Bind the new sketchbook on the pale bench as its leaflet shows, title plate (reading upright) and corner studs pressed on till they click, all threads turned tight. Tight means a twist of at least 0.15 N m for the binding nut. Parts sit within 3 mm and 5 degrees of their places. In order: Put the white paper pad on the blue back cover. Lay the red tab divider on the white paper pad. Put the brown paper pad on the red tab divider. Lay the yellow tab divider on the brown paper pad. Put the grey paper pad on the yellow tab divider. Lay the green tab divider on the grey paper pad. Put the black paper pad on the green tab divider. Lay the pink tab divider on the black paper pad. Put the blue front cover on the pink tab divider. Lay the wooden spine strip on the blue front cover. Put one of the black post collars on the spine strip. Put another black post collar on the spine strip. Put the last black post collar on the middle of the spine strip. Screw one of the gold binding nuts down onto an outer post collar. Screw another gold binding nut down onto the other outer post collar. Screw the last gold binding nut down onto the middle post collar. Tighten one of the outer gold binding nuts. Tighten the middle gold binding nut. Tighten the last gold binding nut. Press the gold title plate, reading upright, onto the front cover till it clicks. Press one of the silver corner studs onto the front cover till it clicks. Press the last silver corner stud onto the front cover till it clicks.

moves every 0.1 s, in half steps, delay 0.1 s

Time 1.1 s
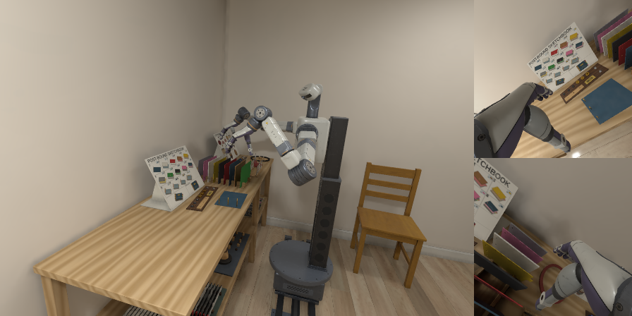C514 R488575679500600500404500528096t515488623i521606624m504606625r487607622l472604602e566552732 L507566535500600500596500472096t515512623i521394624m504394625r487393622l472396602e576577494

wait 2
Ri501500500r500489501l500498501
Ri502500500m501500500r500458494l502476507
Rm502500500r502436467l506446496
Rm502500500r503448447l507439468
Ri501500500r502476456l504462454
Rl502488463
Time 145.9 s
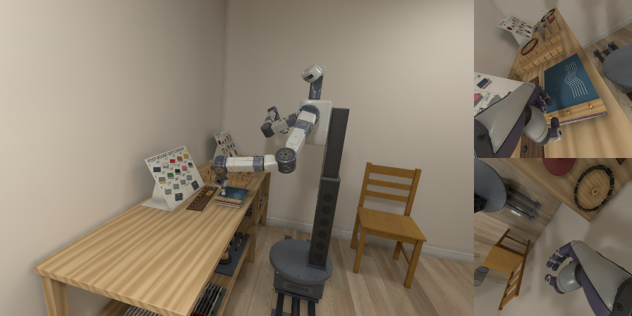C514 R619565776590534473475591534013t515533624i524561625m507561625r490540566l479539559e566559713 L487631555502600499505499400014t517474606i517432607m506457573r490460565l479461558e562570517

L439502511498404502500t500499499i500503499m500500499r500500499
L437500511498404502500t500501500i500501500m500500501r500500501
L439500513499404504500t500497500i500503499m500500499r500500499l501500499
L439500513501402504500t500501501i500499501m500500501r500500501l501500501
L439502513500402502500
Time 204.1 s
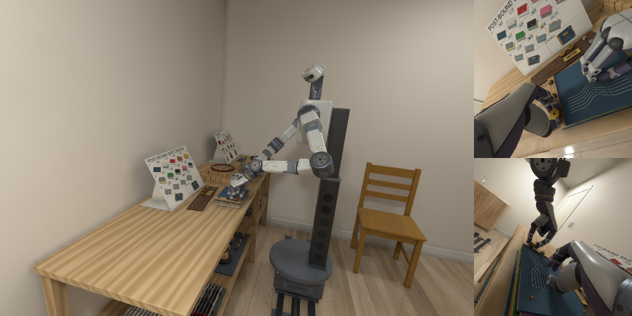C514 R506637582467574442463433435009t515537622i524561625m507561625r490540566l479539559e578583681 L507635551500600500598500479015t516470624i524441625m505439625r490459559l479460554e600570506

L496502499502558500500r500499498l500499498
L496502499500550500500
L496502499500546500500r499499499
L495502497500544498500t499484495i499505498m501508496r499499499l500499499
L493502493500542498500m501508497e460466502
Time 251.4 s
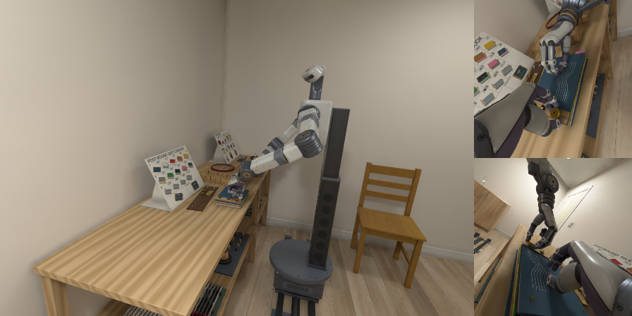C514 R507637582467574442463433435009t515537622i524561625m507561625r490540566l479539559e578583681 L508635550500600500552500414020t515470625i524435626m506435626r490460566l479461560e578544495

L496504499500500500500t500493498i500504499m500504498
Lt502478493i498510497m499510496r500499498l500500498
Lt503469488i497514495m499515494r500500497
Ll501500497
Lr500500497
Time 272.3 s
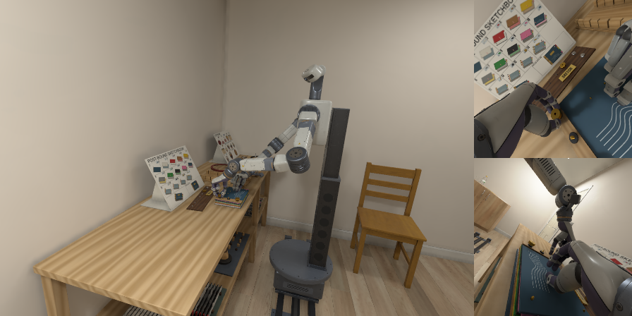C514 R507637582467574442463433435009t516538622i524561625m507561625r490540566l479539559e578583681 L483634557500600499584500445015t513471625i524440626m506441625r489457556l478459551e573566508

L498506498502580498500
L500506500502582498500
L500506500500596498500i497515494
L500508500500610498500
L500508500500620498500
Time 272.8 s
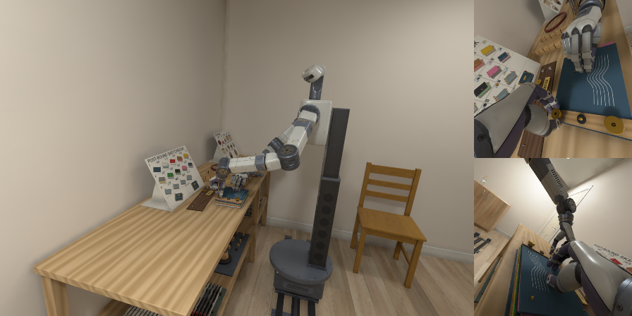C514 R507637582467574442463433435009t516538622i524561625m507561625r490540566l479539559e578583681 L483634558500600499526500403015t515471625i524440626m506441625r489457556l478459551e563565512

L500506498500622498500
L500506498500622498500e401484585
L500506498498622498500t503479493i497513495m500507497
Rt498466503 L499506496498622498500t501491498i499505499m500503499
L499506496498620498500t500501500i500499500m500499500
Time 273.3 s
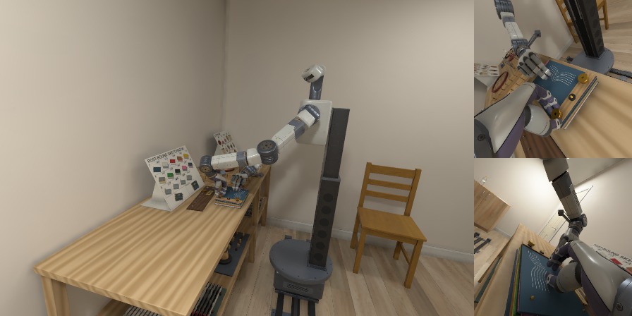C514 R507637582467574442463433435009t516538622i524561625m507561625r490540566l479539559e578583681 L483634558499600501431500427015t515471625i523440626m506442625r489457556l478459551e541564531

L497506496497584496500t500503500i501497500m500497500
Rt498466504 L497506496498542498500t500504500i500496500m500495500
Lt500504499i500494499m500492500r500502503l500501503
Lt500501500m500493500r501503504
Rt498467504 L496502499t500499500i500498500m500496500r500502506l501502506
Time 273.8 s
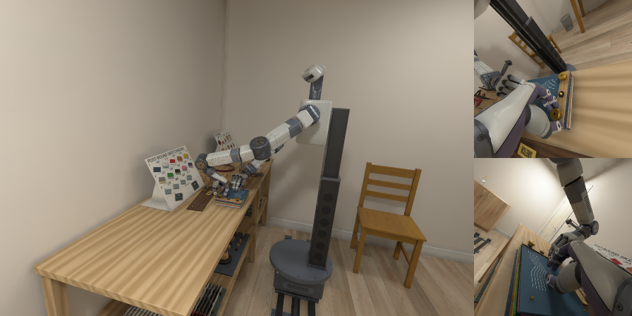C514 R507637582467574442463433435009t516537622i524561625m507561625r490540566l479539559e578583681 L483635557500600500405500468026t515476625i524434625m506435625r490458558l478459552e533562542

Lt500498500m500499500l501501504
L496502501500482498500r500500503l501500502
Rt498468504 L496504499500440500500r500500502l500500502
L495504497500402500500t500499500r500500502l501501502e544512439
L497504494500382500500r500500502l500501502
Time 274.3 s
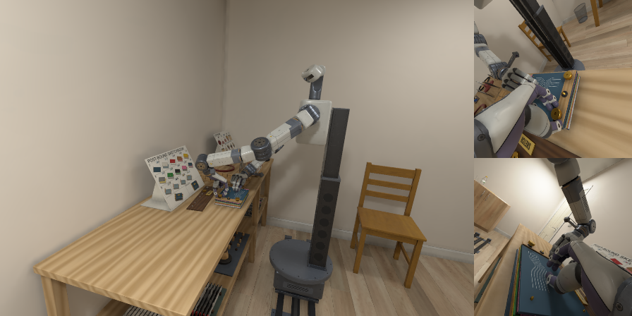C514 R507637582467574442463433435009t516537622i524561625m507561625r490540566l479539559e578583681 L483635558500600500416499446026t515474625i524433626m506432625r490460563l478461557e534563540

Rt498468504 L498502498500378500500r500500502l500500502
L498502498500378500500
Rt498469504 L496502499502380500500
L496502499502380502500e593486416
L496502499502384502500
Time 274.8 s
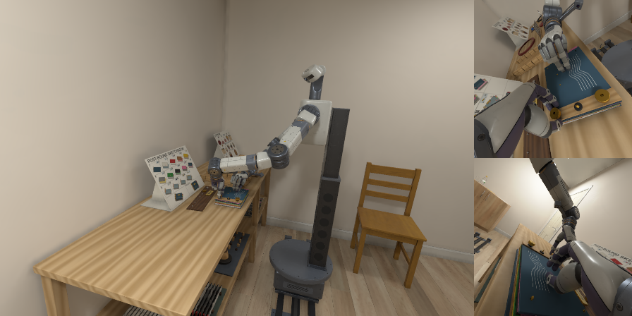C514 R507637582467574442463433435009t516538622i524561625m507561625r490540566l479539559e578583681 L483635557501600499502499400025t515473625i524433626m506432625r490460566l478461560e553566520

L498500498502398502500
L498502500500410502500
L498502502500418502500e540488472
Rt498470504 L499504504502420502500e548526495
L496504503502420500500e560570522
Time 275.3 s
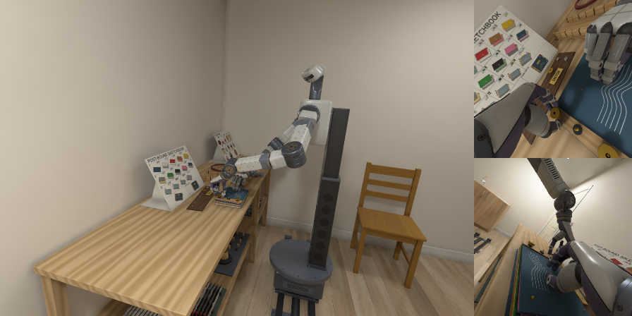C514 R507637582467574442463433435009t516538622i524561625m507561625r490540566l479539559e578583681 L483635557500600499573499432025t515473625i524433626m506432625r490460566l478461560e567560506

L496504501502414500500e561590544
Rt498470505 L495502497500404500500
L495502497498394500500
Rt498470505 L495504497498386500500
L496504499500380500500
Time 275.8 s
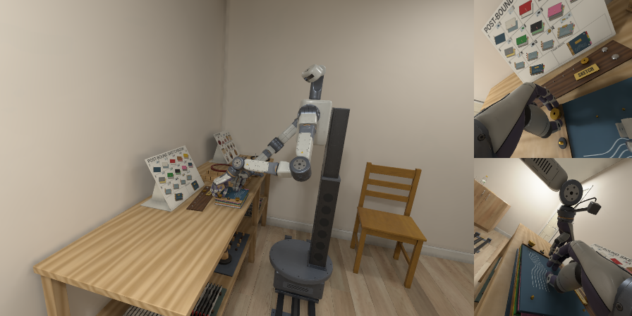C514 R507637582467575442463433435008t516539622i524561625m507561625r490540566l479539559e578583681 L483635557500600500600500504025t515473625i524433626m506432625r490460566l478461560e580580517

L496504499500376498500
Rt498468504 L496504499500376498500t500494500i500506500m500505500
L496506501500378498500t500499500e439538632
Rt498467503 L496506503498380498500i500507500m500505500
Rt498466503 L496504501499380496500i500507499m500505500
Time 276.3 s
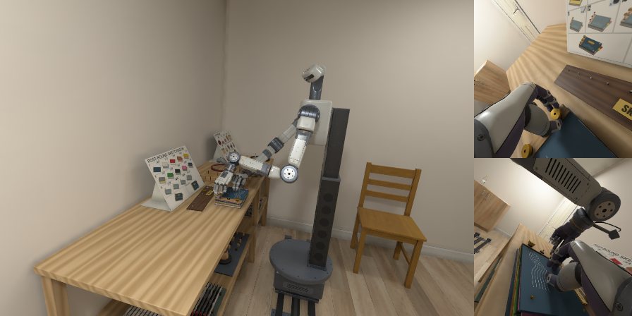C514 R507637582467574442463433435008t516539622i524561625m507561625r490540566l479539559e578583681 L483635557498600501548500588020t514473625i524438626m506437625r490460566l478461560e576597549

Rt498465503 L498504502499398496500i500507499m500505500
L498502502499478496500i499501499m500505500e479494519
L498504502499562496500t501493499i499503499m500502499
L498504502500612498500t501485496i498507497m500507496r500500498l501500498
Rt497466504 L498504502500620498500t501477493i498512496m500509495r500500497e572492382
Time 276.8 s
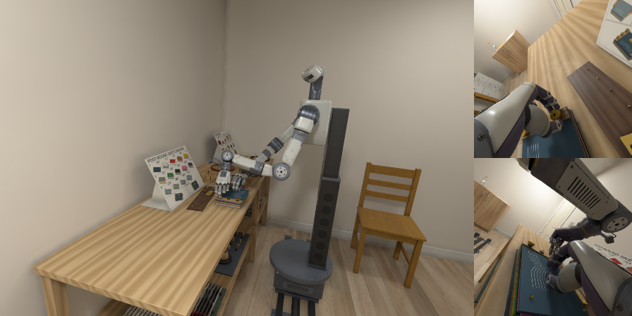C514 R507637582467574442463433435009t516538622i524561625m507561625r490540566l479539559e578583681 L483635557500600500527500596018t516473625i524441626m506440626r490460566l478461560e568597560

L498504502500622498500t500476492i497513496m500511495l501499497
L498502502502622498500i497513495m499511495r500500497
L500502500502622498500r500500497l501500498e535438365
L500504500502622500500l500500498
L500504500502618500500r500500497l500500498
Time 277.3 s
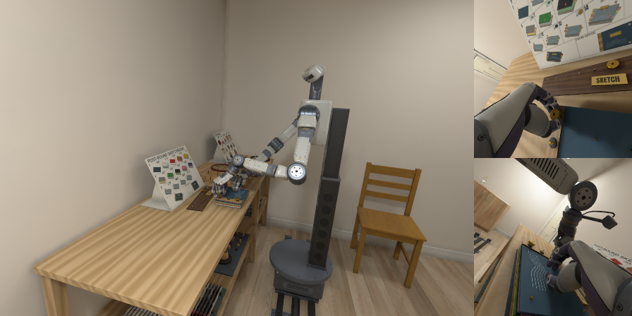C514 R507637582467574442463433435009t516538622i524561625m507561625r490540566l479539559e578583681 L483635557500600499596500527015t515471624i524441626m506440625r490460561l479460556e581590531

L500504500502614498500
Rt497467504 L500504498502602498500r500499497l500499498
L497502496502588498500
L497502494502582500500
L497504494502580500500i498512496m500512494r500499498l500499498
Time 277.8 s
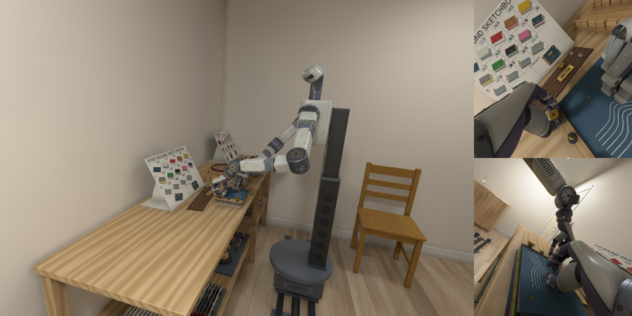C514 R507637582467574442463433435009t516538622i524561625m507561625r490540566l479539559e578583681 L483635558500600499583499443015t514471624i523442625m506440625r490459558l478459553e574567509

L495504495500580500500
L495504495500584498500
L495502495502598498500t501478493r500498499
L493504495502612498500
L493504497502620498500
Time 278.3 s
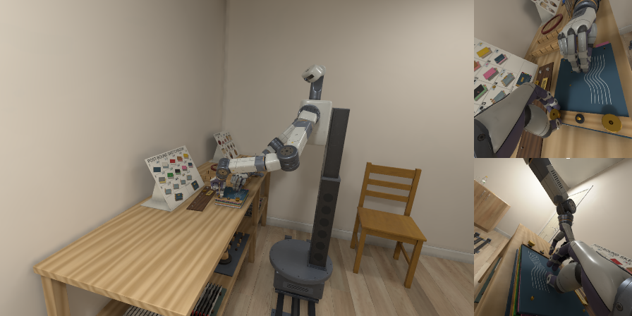C514 R507637582467574442463433435009t516538622i524561625m507561625r490540566l479539559e578583681 L483635558500600499523499403015t515471624i524442626m506439625r490457556l478458551e563566513

Rt497466503 L493502497500622500500
L493502497500622498500e399480586
L494502499500624498500t500483495i498509497m500509496
L492502499500624498500t500494499i499503499m500503499
Rt498466504 L492502499500616498500t500501500i500499500m500499500
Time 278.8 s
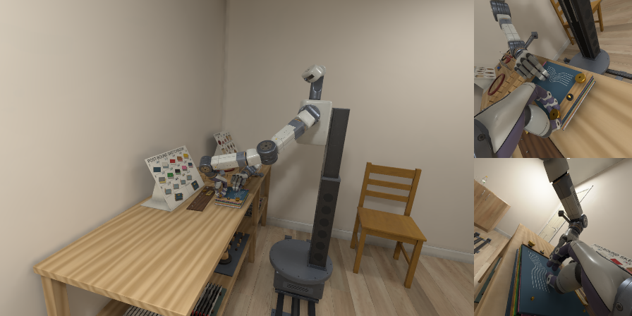C514 R507637582467574442463433435009t515537622i524561625m507561625r490540566l479539559e578583681 L484635557499600500429499430015t515471624i524442626m506440625r490457556l478458551e541565532

L492502499500578498500t500503500i500497500m500497500
Lt500505500i500496500m500495500
Li499492499m500495500r500502504l501502502
Lt500500499i499492499m500496500l501503503
Rt498467504 Lt500498500i500496500r500502507l500501504
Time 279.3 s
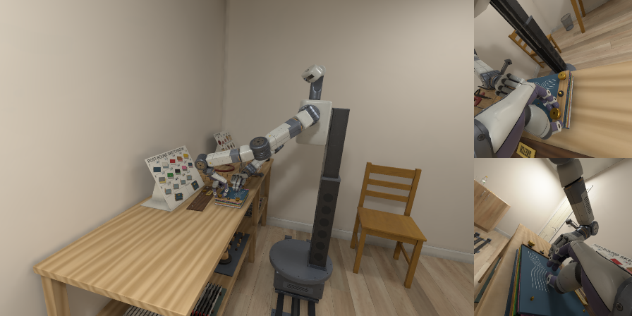C514 R507637582467574442463433435009t516537622i524561625m507561625r490540566l479539559e578583681 L483635557500600500406500467027t515476625i524434625m506434625r490458558l478459552e533562542

Lr500500504l500501503
Li500502500r500500502
L498502500500476500500r500500502l500500502
L498504500500434500500m500501500l500500502
L498504498502396500500e549514434
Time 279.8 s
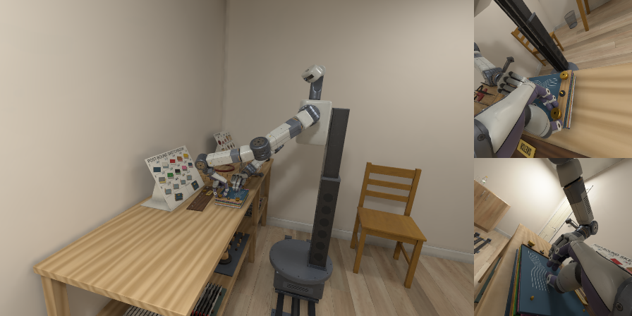C514 R507637582467574442463433435009t516538622i524561625m507561625r490540566l479539559e578583681 L483635558499600499409499458026t515474625i524433625m506432625r490459563l478461556e533562542

L497504496502382500500r500500502l501500502
Rt497466503 L498502498502378500500
L498502498502380500500l500500502
L496500499502380500500r500501501l500500501
L496502499500378502500t500499500e595486415
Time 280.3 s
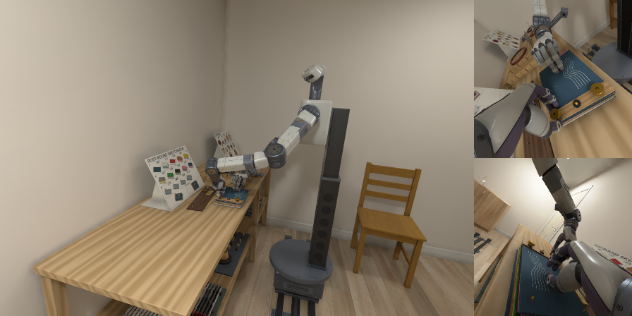C514 R507637582467574442463433435009t516537622i524561625m507561625r490540566l479539559e578583681 L483635558500600499486499401026t515474625i524433625m506433625r490459565l479461559e549566523

L496502499500386502500
L498502498502402502500
Rt498467504 L498502500502412502500
L499502504502416502500e543498477
L499502504502418500500e551536503
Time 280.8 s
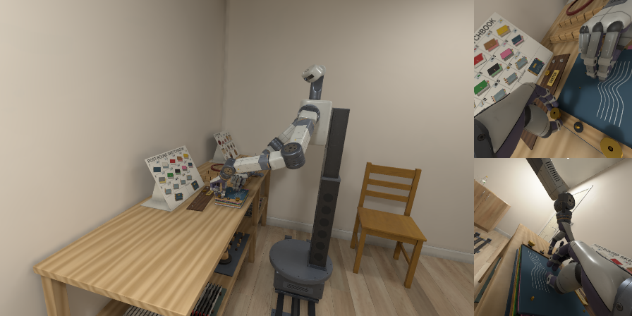C514 R507637582467574442463433435009t516537622i524561625m507561625r490540566l479539559e578583681 L483635557500600499567499426025t515473625i524433625m506433625r490460566l479461559e567561507

L496504503502418500500e554564522
Rt498468504 L496504499500410500500
L496504499498400500500
L495502497498388500500
L495504497500382500500
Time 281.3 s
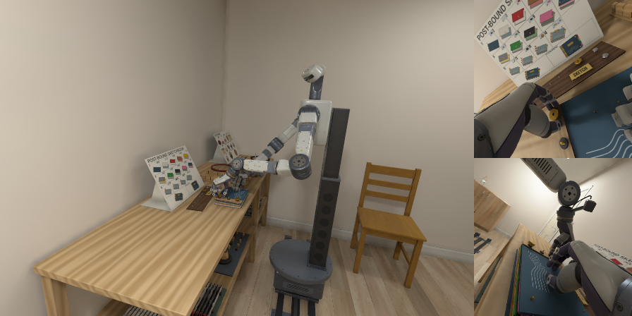C514 R507637582467574442463433435009t516537622i524561625m507561625r490540566l479539559e578583681 L483635558500600500600500492025t515473625i524433625m506433625r490460566l479461559e579576514

L496504499500378498500
Rt498469504 L496504499500378498500
L498504500498378498500t500494500i500505500m500505500
L498504502498378498500e436530629
L498504502499378496500t500499500i500505500m500505500
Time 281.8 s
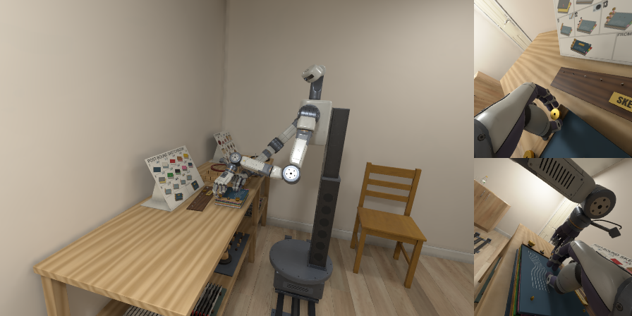C514 R507637582467574442463433435009t516537622i524561625m507561625r490540566l479539559e578583681 L483635557499600500559501581022t515472625i524435625m506436625r490460566l479461559e577596543

L496504501499378496500i500505500m500505500
Rt498470504 L496504503499426496500i500505500m500500499
L497504505499514496500i500505500m500499500
Rt498470505 L499504504500588498500t501494498i500502499m500504498e555506419
Rt498470505 L500504502500616498500t501486497i499505498m499509498r500499498l500500498
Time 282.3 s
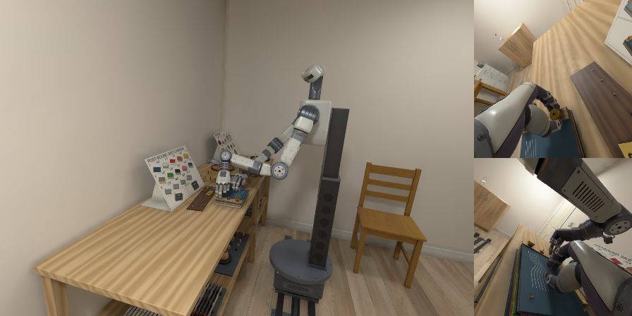C514 R506637582467574442463433435009t516538621i524561625m507561625r490540566l479539559e578583681 L483635557499600500516500599019t515472625i524440626m506437626r490460566l479461559e565597562

Rt498470505 L500504502500622498500t501479494i498509496m499511496r500500497
L498504502502622498500t501476492i497512495m499512495l501500497
Rt498469504 L498504500502622498500t500477492r500500497e543446366
L498504500502622498500i498512496m500513495r500500497l501499497
Rt497468504 L498504500502618500500
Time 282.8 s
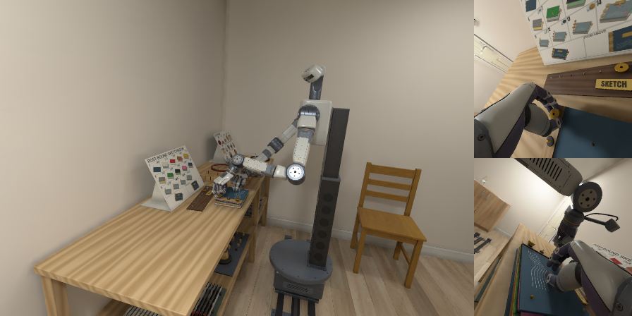C514 R507637582467574442463433435008t516539622i524561625m507561625r490540566l479539559e578583681 L483635558500600499593500538015t516470624i523440625m506439626r491460562l479461556e580592533

Rt497467504 L498504500502614500500r499500497l500500498
L498504500502608498500t500477492m499513494l500500498
Rt497466503 L498504498502594498500r500499497l500500498
L497504496502584498500t501479493i498509497l500499498
Rt497465503 L495504495502578500500t501477492i498510496r500499498
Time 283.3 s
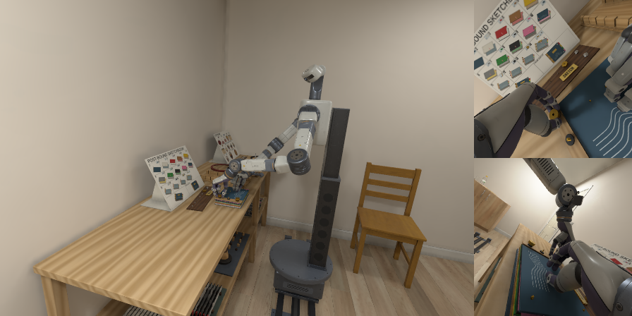C514 R507637582467574442463433435008t516538622i524561625m507561625r490540566l479539559e578583682 L483635558500600499587499451014t515470625i524442625m505439626r490459558l479460553e575569509

L495504495502576500500l500499499
Rt497466504 L493504495502578500500r499499499l500499499
R497530507 L493504497500586498500
L493504497500600498500
L494504499500612498500t499477492r500499499
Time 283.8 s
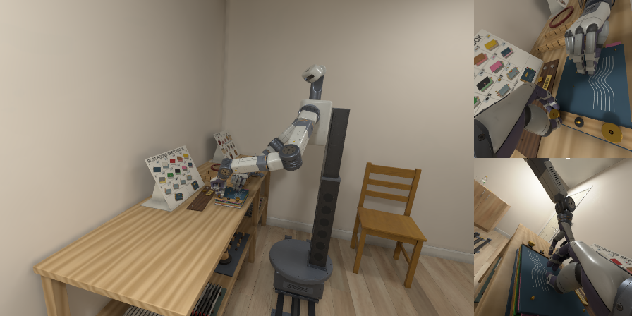C514 R507637582467574442463433435009t515538622i524561625m507561625r490540566l479539559e578583681 L484635558500600499536499407015t516470625i524441625m505439625r490458557l478459551e565564510

L494504499502620498500
L492504499502622498500
L492504501500624498500e398480590
L492504501500622498500t499485496i499507498m500508497e408474590
Rt498466504 L492502501498624498500t500496499i500502499m500502499e422474588
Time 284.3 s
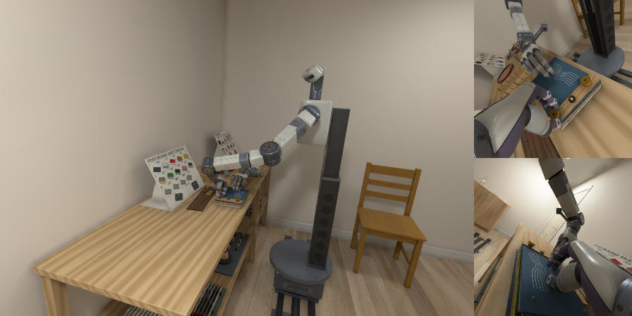C514 R507637582467574442463433435009t515538622i524561625m507561625r490540566l479539559e578583681 L484635557499600500441500419015t516470625i524441625m505439625r490458556l478458551e544565528

L492502503498608498500t500502500i500498500m500498500
L494502503497568496500t500503500i500497500m500496500
L496502503499528496500t498505500i499494500m500495500r500500501l500500501
Li499494500r500500503l500500503
Lt498501500r500501503l500501503
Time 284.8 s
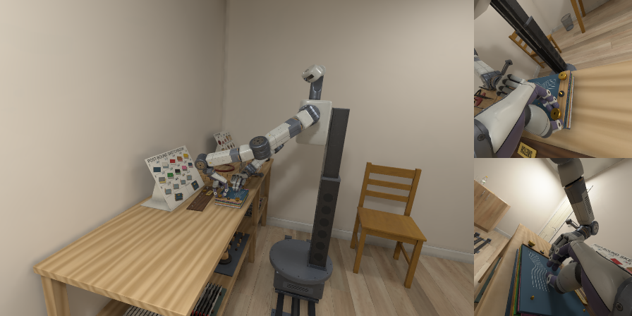C514 R507637582467574442463433435008t515538622i524561625m507561625r490540566l479539559e578583681 L483635558500600501405500468024t516475625i524436625m506434625r490458557l478458551e532562542

Rt498466504 Lt499499500i500498500m501499500r500502507l501502505
L496504499500498500500
L496504499500468500500i500501500r500500504l500500502
L496504499500424500500t500499500r500500502l500500502
L498504498500390500500r500500502l501501502
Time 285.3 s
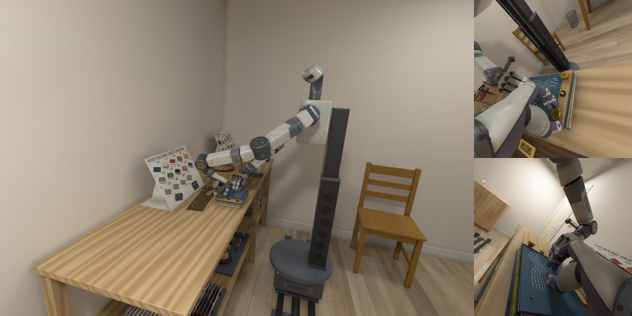C514 R507637582467574442463433435008t516538622i524561625m507561625r490540566l479539559e578583681 L483635558500600500411500455026t515474625i523433625m506433625r490459564l478460557e533562541

L497504496500380500500l501501503
L497502496500380500500l500500501e585512407
Rt498467504 L496502499502378500500l500500501
L496502501502378500500
L498502498502378502500
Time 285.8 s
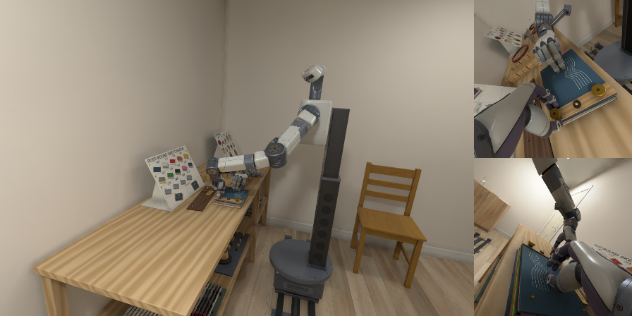C514 R507637582467574442463433435008t516538622i524561625m507561625r490540566l479539559e578583681 L483635558500600499490499401026t515474625i523433625m507433625r490460566l478461559e550566522

L498500498500390502500
L496502501500406502500
L496502503502416502500
L496504503502420502500e538498480
L499502504502420500500e551538503
